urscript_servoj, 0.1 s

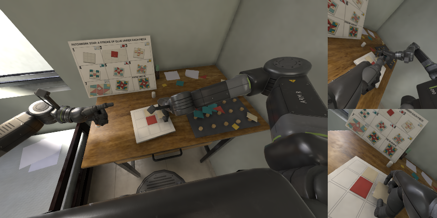R joints 91 38 -107 129 -139 69 -83, 391 -59 1006, -1 13 -99, 99 16 1, 27, tips 16 18 107, 16 77 108, 6 44 64, -10 41 58, -22 42 52. L joints 47 69 -60 107 150 -63 5, 310 160 1109, -71 -69 -17, -71 68 20, 0, tips 54 -100 78, 23 -47 56, 6 -37 55, -12 -35 50, -28 -39 63. Torso joints 388. Base. Head -10 52. Camera 66 -11 1473, 60 -11 -79, -17 -98 0
servoj([1.5939, 0.6665, -1.8736, 2.2525, -2.4335, 1.2081, -1.4411]) # right
rq_move(182) # right
set_thumb([0.016, 0.018, 0.107]) # right
set_index([0.016, 0.077, 0.108]) # right
set_middle([0.006, 0.044, 0.064]) # right
set_ring([-0.010, 0.041, 0.058]) # right
set_little([-0.022, 0.042, 0.052]) # right
servoj([0.8264, 1.2050, -1.0466, 1.8676, 2.6101, -1.0984, 0.0816]) # left
rq_move(255) # left
set_thumb([0.054, -0.100, 0.078]) # left
set_index([0.023, -0.047, 0.056]) # left
set_middle([0.006, -0.037, 0.055]) # left
set_ring([-0.012, -0.035, 0.050]) # left
set_little([-0.028, -0.039, 0.063]) # left
set_torso([0.388])
set_base([0.000, 0.000, 0.0000])
set_head([-0.1757, 0.9078])

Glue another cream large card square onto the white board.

servoj([1.5567, 0.6591, -1.8840, 2.2678, -2.4897, 1.2121, -1.4047]) # right
rq_move(222) # right
set_thumb([0.016, 0.021, 0.106]) # right
set_index([0.017, 0.071, 0.107]) # right
set_ring([-0.011, 0.042, 0.058]) # right
set_little([-0.021, 0.042, 0.052]) # right
set_index([0.023, -0.049, 0.055]) # left
set_middle([0.005, -0.041, 0.054]) # left
set_ring([-0.012, -0.037, 0.048]) # left
set_little([-0.028, -0.040, 0.061]) # left
set_base([0.000, 0.000, 0.0001])
set_head([-0.1742, 0.9053])
